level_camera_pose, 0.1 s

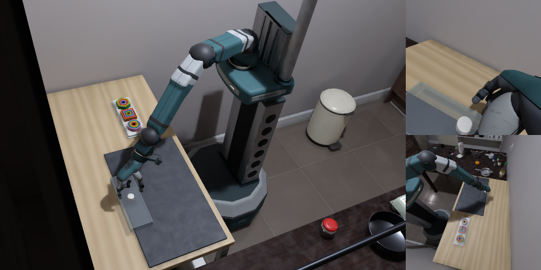R -115 1405 961, 17 93 -33, -90 1 -44, 46, tips 15 6 125, 15 88 126, 6 44 74. Base. Camera 2287, 9 73 67, 99 -12 0
R471851490517593467410501456046t500500500i500500500m500500500 B500500500

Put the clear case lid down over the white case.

R471851490516593467410500456046
